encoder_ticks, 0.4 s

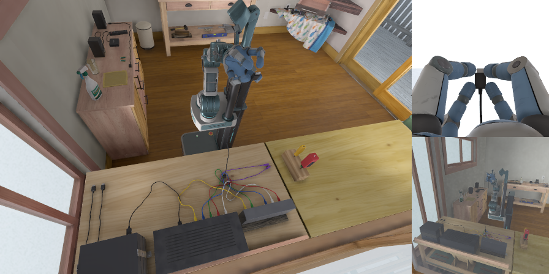R joints -81 -1 -32 93 -9 8 139, 89 533 750, -1 94 35, 70 26 -66, 29, tips 0 -23 156, 20 0 155, 0 25 157, -25 0 157. Torso joints 557. Base. Camera 358 963 1083, -18 -54 -82, -97 23 7
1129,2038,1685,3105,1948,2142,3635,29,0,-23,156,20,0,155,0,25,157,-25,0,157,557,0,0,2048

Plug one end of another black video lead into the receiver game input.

1129,2038,1685,3105,1948,2142,3635,14,0,-23,156,20,0,156,0,21,155,-21,0,155,557,14,0,2049
